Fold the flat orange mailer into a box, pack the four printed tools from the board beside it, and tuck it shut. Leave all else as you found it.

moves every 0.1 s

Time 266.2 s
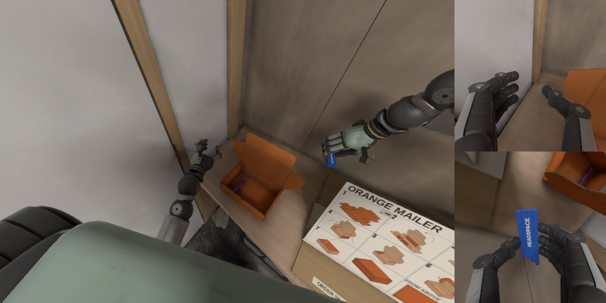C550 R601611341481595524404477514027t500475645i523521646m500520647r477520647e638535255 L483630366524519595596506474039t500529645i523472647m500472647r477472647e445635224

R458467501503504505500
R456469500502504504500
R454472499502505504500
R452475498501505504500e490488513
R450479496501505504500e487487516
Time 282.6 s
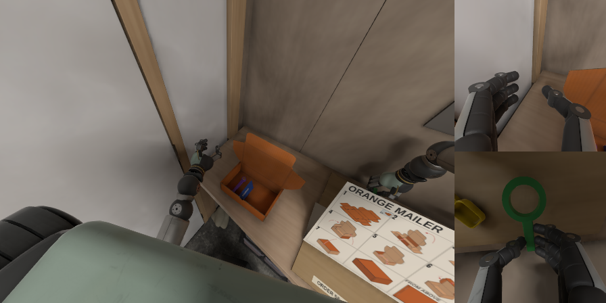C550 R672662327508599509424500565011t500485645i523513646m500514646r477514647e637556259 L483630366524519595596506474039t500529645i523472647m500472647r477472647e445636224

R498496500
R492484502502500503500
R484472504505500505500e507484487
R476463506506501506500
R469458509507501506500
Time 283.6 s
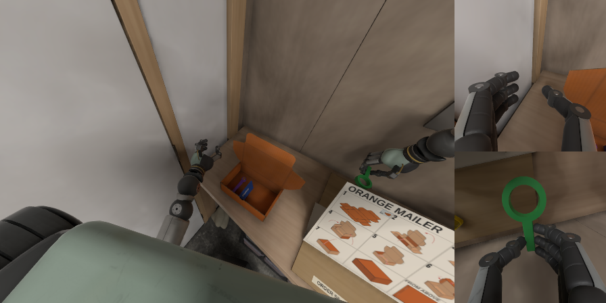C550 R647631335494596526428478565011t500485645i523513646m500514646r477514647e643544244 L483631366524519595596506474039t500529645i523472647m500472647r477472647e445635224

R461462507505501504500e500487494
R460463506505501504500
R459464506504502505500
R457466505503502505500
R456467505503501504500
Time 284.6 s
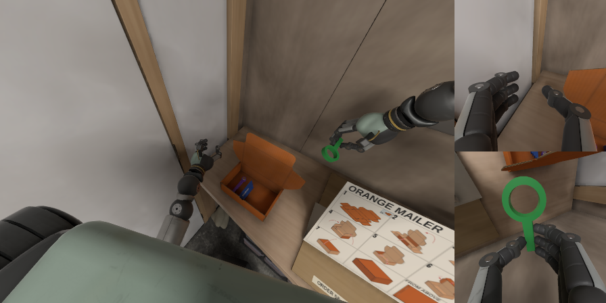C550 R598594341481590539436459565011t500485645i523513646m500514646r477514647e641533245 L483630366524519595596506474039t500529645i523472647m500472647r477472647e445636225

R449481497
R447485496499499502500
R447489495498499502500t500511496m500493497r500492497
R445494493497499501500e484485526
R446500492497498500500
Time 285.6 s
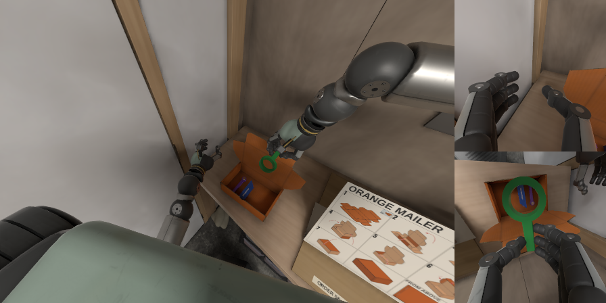C550 R546599333483595525430470565011t500484645i523513646m500513646r477514646e620523276 L483630366524519595596506474039t500529645i523472647m500472647r477472647e445635224

R475544489492496492500e464498532
R485547489492497491500e465503529
R494549490492497490500e468512528
R501550492492497490500e472520526
R507550493492498489500e474523523
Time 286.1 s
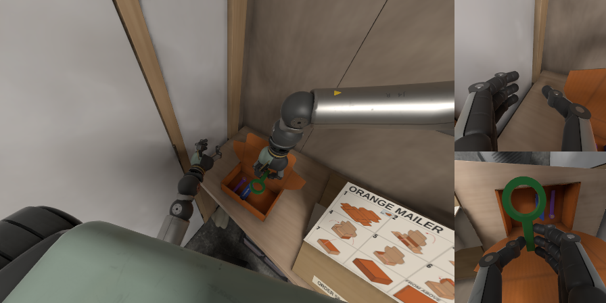C550 R541628327502600507423497563011t500484645i523513646m500513646r477514646e602527292 L483630366524519595596506474039t500529645i523472647m500472647r477472647e446635224

R511550494492499488500e472522521
R512546495493499488500e465513519
R510535496494499489500e468508515
R507522498496500491500e475509511
R504510498498500495500e486506506
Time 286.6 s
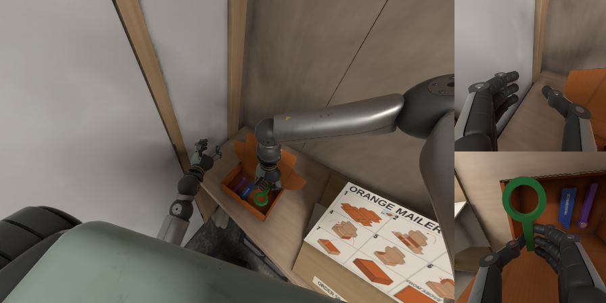C550 R546647326521598496424519562011t500484645i523513646m500513646r477514646e586535301 L483630366524519595596506474039t500529645i523472647m500472647r477472647e446635224

hold
hold
hold
R500499499
hold
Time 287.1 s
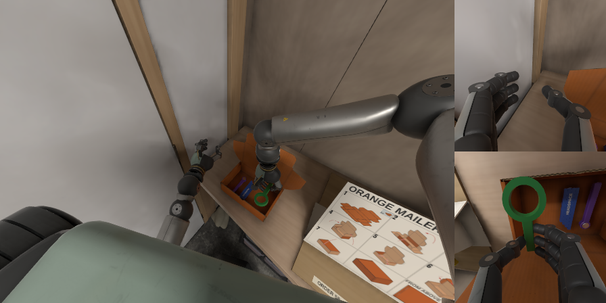C550 R546648326521598496423519561011t500484645i523513646m500513646r477514646e585536301 L483630366524519595596506474039t500529645i523472647m500472647r477472647e445635224

R500500499
R501500499
hold
hold
hold
R503512500
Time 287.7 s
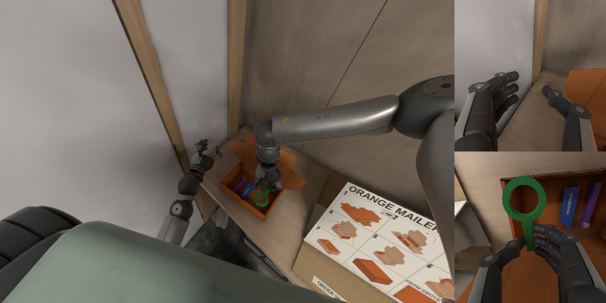C550 R547648326521598496423519561011t500484645i523513646m500513646r477514646e585536301 L483630366524519595596506474039t500529645i523472647m500472647r477472647e445635224

R506525501500501500500
R505533500
R502535500
R500534499
R500530498e492520503
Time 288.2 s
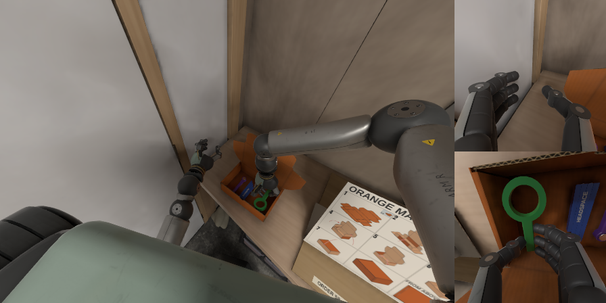C550 R548665326521598496424519562011t500484645i523513646m500513646r477514646e583548303 L483630366524519595596506474039t500529645i523472647m500472647r477472647e445635224

R499521499
R500514499
R500509499
R501505499e503510499
hold
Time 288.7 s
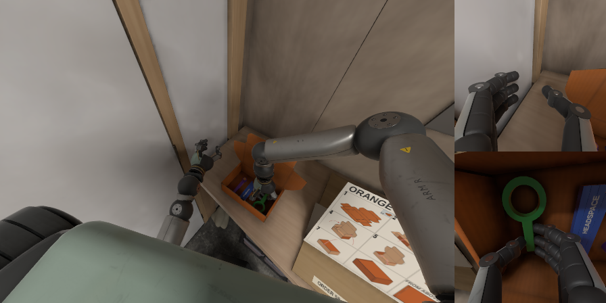C550 R548673326521598496424519562011t500484645i523513646m500513646r477514646e582554304 L483631366524519595596506474039t500529645i523472647m500472647r477472647e446636224

R501500498
R500499499
hold
hold
Rt500507497i500496498m500495498r500495498
Rt500502500i500499500m500499500r500499500
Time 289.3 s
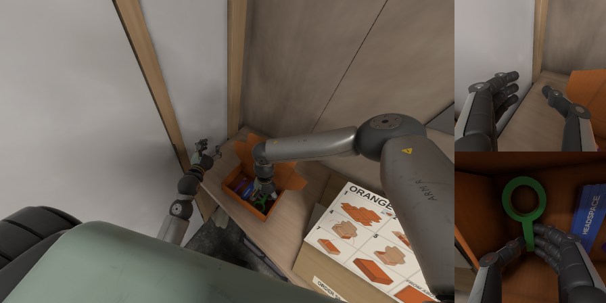C550 R548673326521598496424519562012t500484645i523513646m500513646r477514646e582555304 L483630366524519595596506474039t500529645i523472647m500472647r477472647e445635224

Rt500499500i500501500m500501500r500501500
hold
Rt500499500i500501500m500501500r500501500
Ri500501500m500501500r500501500
Rt500498500i500502500m500502500r500502500
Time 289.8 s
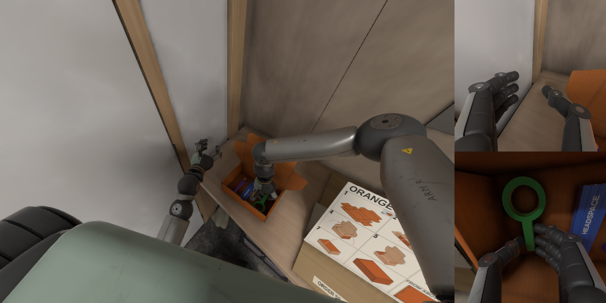C550 R548673326521598496424519562015t500482645i523514646m500515646r477516647e582555303 L483630366524519595596506474039t500529645i523472647m500472647r477472647e445635224

Rt500498499
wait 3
R500500499
hold
R501500498
R501498498
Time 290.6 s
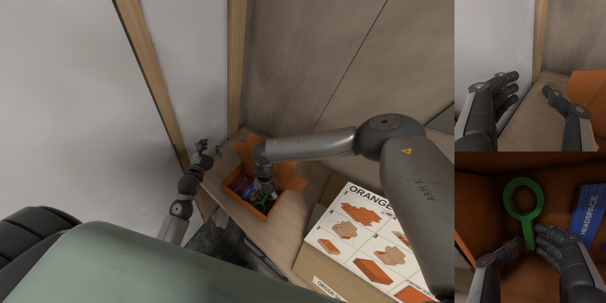C550 R548673326521598496424519562019t500480644i523516646m500517646r477517647e582555304 L483630366524519595596506474039t500529645i523472647m500472647r477472647e445635224

R500491499
R500482499t500500501
R501474499i500501500
R500466499m500501500
R500460499e505473497
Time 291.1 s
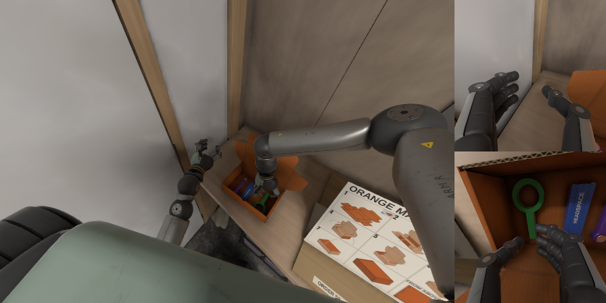C550 R548662326521598496424519562019t500480645i523517646m500517646r477517647e585548303 L483630366524519595596506474039t500529645i523472647m500472647r477472647e445635224

R500457498501500501500t500498500i500503500m500503500r500502500e510469494
R499459498502499505500t500495500i500506500m500506500r500506500e518472490
R498462497504497509500t500491500i500509500m500509500r500509500
R498457498506496512500t500489500i500511500m500511500r500511500
R499451499507496512500t500488500i500512500m500511500r500512500
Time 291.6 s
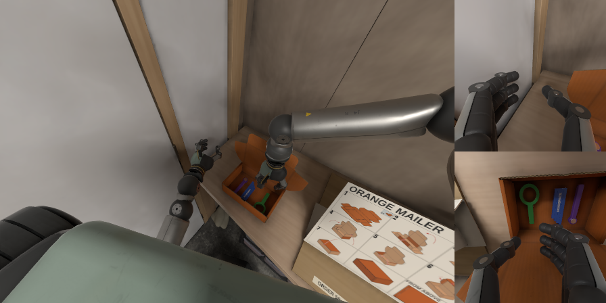C550 R548643326512599502421508560032t500475645i523523646m500524647r477524647e598533295 L483630366524519595596506474039t500529645i523472647m500472647r477472647e446635224

R499449500508496512500t500488499i500512500m500512500r500512500e535474471
R500448501509496512500t500488499i500512500m500512500r500512500
R502448502509496511500t500489500i500510500m500510500r500510500
R505448504509496510500i500507500m500507500
R509449506509495510500e529487463
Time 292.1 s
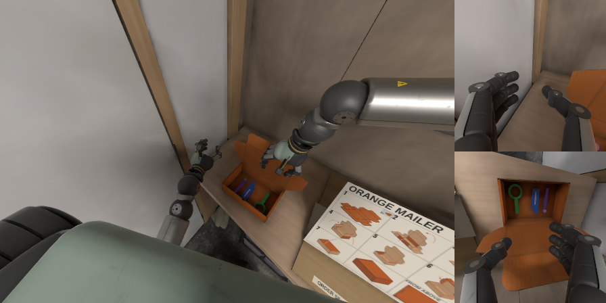C550 R548612328487597519417479552066t500458645i523541647m500541647r477541647e618521278 L483630366524519595596506474039t500529645i523472647m500472647r477472647e445635224

R514451508508494509500t500498500
R522456510508494509500
R531463513507494508500
R541475515504494507500
R547487516502493505500e517509475
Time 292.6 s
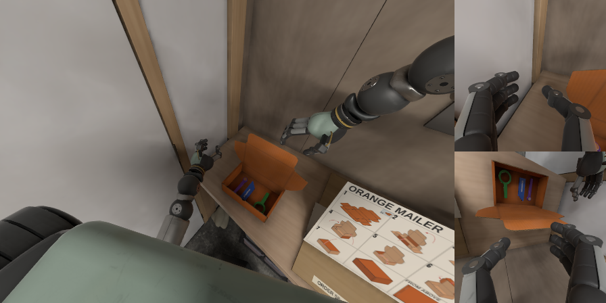C550 R562590335469590529417459538069t500456645i523542646m500543647r477542647e633521258 L483630366524519595596506474039t500529645i523472647m500472647r477472647e445636225

R550500513500494503500e512509483
R550509509498495502500e509510489
R550516505497495501500e506509493
R548519501498495499500
R548521496498496498500
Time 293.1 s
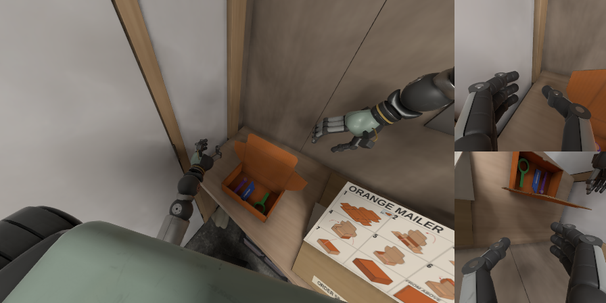C550 R590596340462590523415457531069t500456645i523542646m500543647r477542647e638526250 L483630366524519595596506474039t500529645i523472647m500472647r477472647e445635224

R546523493497497498500
R546524490497497498500
R545524488497497497500e501502499
R543524486497497496500
R542523484497497496500
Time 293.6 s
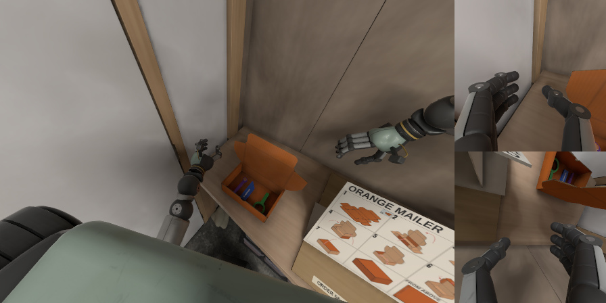C550 R613608335464592516412461528069t500456645i523542646m500543647r477542647e639530248 L483630366524519595596506474039t500529645i523472647m500472647r477472647e445635224

R541525481497497496500
R541525479498497495500
R541524477498498494500
R540524476498498494500
R539524475498498495500
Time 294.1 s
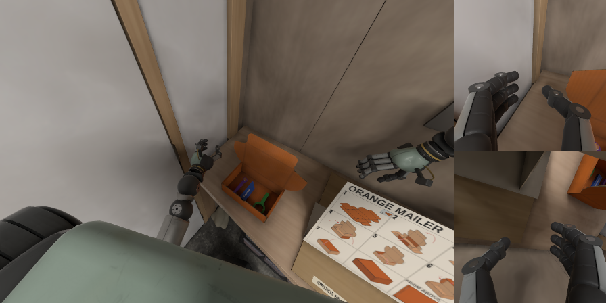C550 R639624323472595509408470524069t500456645i523542646m500543647r477542647e641534245 L483630366524519595596506474039t500529645i523472647m500472647r477472647e445636224

R538524474498498494500
R537524473498498494500e505516493
R536524472498498494500e505517492
R536524470498498493500
R535524470498497493500
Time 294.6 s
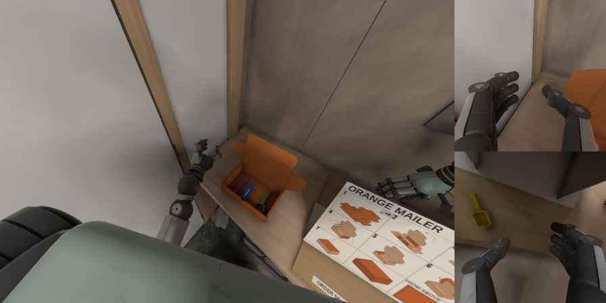C550 R661638308482598505404481521069t500456645i523542646m500543647r477542647e644542240 L483630366524519595596506474039t500529645i523472647m500472647r477472647e444635224

R534524470498497493500e504515491
R533525470498498492500e505518488
R533526468498498492500e504517488
R530524470499498492500e502515488
R524520475499498493500e502511491
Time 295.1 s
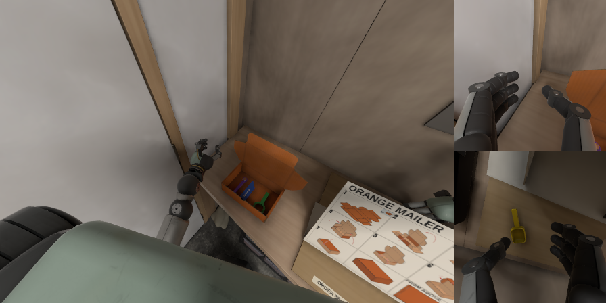C550 R678650293494600501402494517069t500456645i523542646m500543647r477542647e646550234 L483630366524519595596506474039t500529645i523472647m500472647r477472647e445635225

R516515482499498495500e501509495
R507507491500499497500e500505498 Le501501501
R500500498
hold
hold
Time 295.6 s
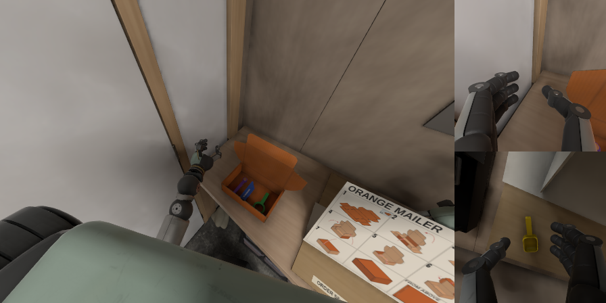C550 R685657287499600500401499515069t500456645i523542646m500543647r477542647e646552232 L483630366524519595596506474039t500529645i523472647m500472647r477472647e444636225

hold
hold
R498498499
hold
R498497500
hold
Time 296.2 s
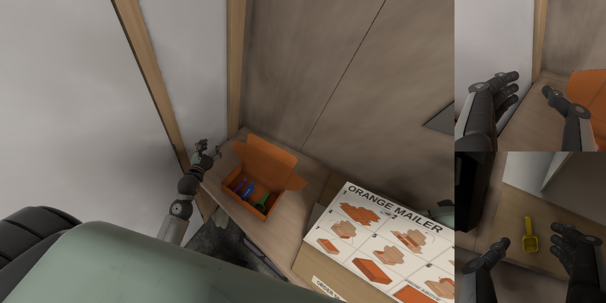C550 R684656287500600500401500515069t500456645i523542646m500543647r477542647e646552232 L483630366524519595596506474039t500529645i523472647m500472647r477472647e444636225

hold
R499510498i500499500m500499500r500499500
R500521497t500504500i500496500m500496500r500496500
R501524497t500507500i500492500m500492500r500493500
R501523497t500510500i500490500m500490500r500490500
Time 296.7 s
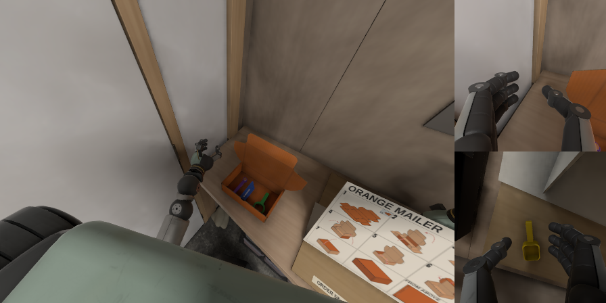C550 R685665287499600500401499515060t500460645i523537646m500538647r477538647e646555234 L483630366524519595596506474039t500529645i523472647m500472647r477472647e444636225

R500522498t500512500i500489500m500489500r500489500
R499519499t500512500i500489500m500489500r500489500
R498513499t500504499i500498500m500498500r500498500
R498509499i500499500m500499500r500499500
R499504499t500503500i500498500m500497500r500497500
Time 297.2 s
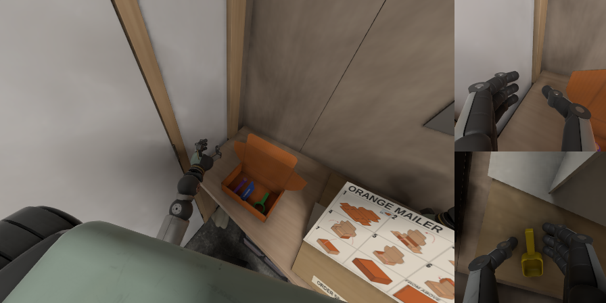C550 R685673286500600500401500515042t500469645i523529647m500529647r477529647e645560238 L483630366524519595596506474039t500529645i523472647m500472647r477472647e445636225

Rt500504499i500498499m500497499r500497499
Rt500509498i500496499m500495499r500495499
Rt500513497i500494499m500494499r500493499
Rt500512497i500494499m500494499r500494499
Rt500510498i500494499m500494499r500494499
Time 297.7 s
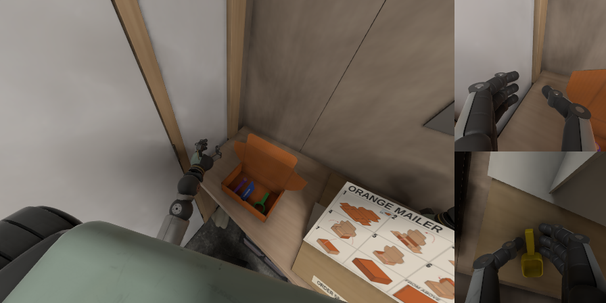C550 R685674286500600500401500515022t500482642i523522645m500521645r477521646e645560238 L483630366524519595596506474039t500529645i523472647m500472647r477472647e445636225

Rt500507498i500494499m500495499r500494499
Rt500506499i500495499m500495499r500495499
Ri500495500m500496500r500495500
Rt500493504i500503502m500503502r500502502
Ri500501502r500500502
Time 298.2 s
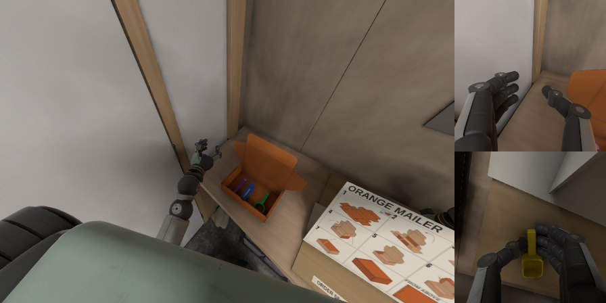C550 R685674286500600500401500515016t500484643i523518646m500518646r477517646e645560238 L483630366524519595596506474039t500529645i523472647m500472647r477472647e444636225

Ri500498501r500497501
hold
Ri500496500r500495500
Ri500496500r500495500
Ri500496500r500495500
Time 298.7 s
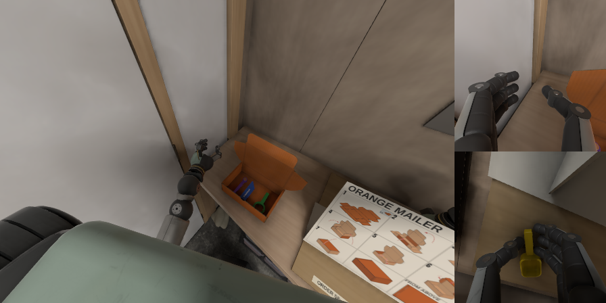C550 R685673286500600500401500515021t500481644i523514646m500520647r477511647e645560238 L483630366524519595596506474039t500529645i523472647m500472647r477472647e445636225

R499497499i500496500r500495500
R499493499i500496500r500495500
R499488499i500496500r500494500
R499483500i500496500
R498478500i500496500
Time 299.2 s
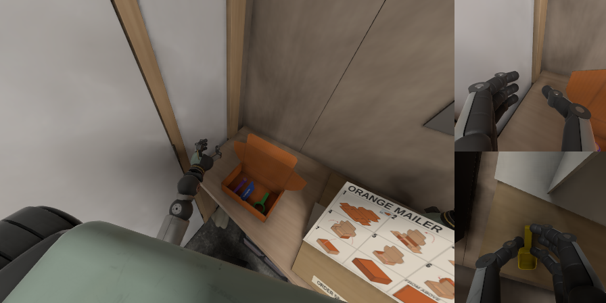C550 R685668286500600500401500515023t500480645i523508646m500521647r477505647e645558236 L483630366524519595596506474039t500529645i523472647m500472647r477472647e444636225

R498475499i500496500
R499483498t500505499i500499500m500497500r500498499
Rt500502500i500499500m500498500r500500499
R499498500t500505500i500498500m500495500
Rt500504500m500495500r500501500
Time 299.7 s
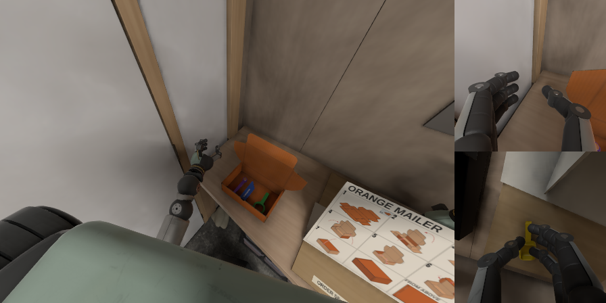C550 R685663286500600500401500515017t500483645i523505646m500517647r477503646e646555233 L483630366524519595596506474039t500529645i523472647m500472647r477472647e444636225

Rt500505500m500495500
R498499499t500505500m500495500
R498498499t500505500m500495500
R499498500t500499500i500510500m500499500r500510501
R500498503500501500500t500494500i500513500m500505500r500513501
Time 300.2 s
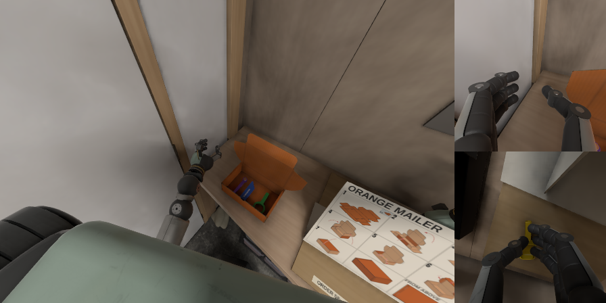C550 R686662287500600500401500516007t500487645i523508646m500512647r477508647e646555234 L483630366524519595596506474039t500529645i523472647m500472647r477472647e444636225

R501499505500502500500t500490500i500515500m500509500r500515500
R501499507t500488500i500514500m500511500r500513500
R501498507500501499500t500488500i500513500m500512500r500513500
R501498506500502499500t500487500i500512500m500512500r500512500
R501498505500502500500t500487500i500512500m500512500r500512500
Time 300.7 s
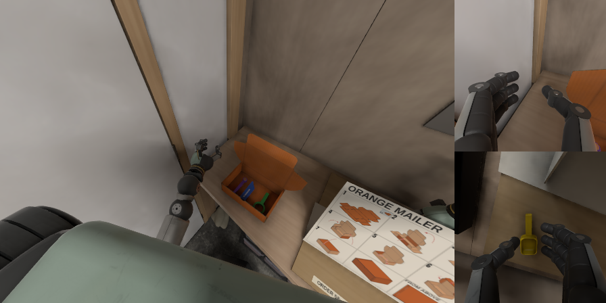C550 R687662290500600500402500519035t500473645i523526646m500526647r477526647e645556238 L483630366524519595596506474039t500529645i523472647m500472647r477472647e444636225

R501498506500502500500t500489500i500510500m500510500r500511500
R501498506r500507500
R501498506500501500500m500504500
R502498506500502500500
R501498507
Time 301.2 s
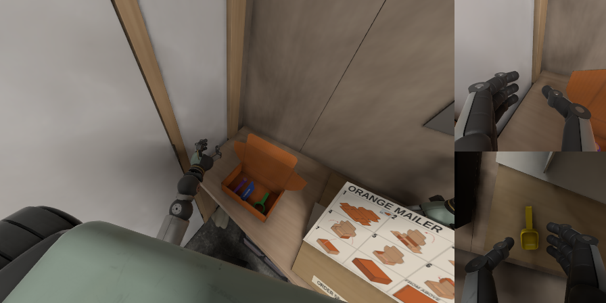C550 R688662294500600500402500522055t500463645i523536646m500536647r477536647e644557243 L483630366524519595596506474039t500529645i523472647m500472647r477472647e444636225

R501498506500502500500t500499500
R501498506
R501498506500502499500
R501498506500502499500
R501498506
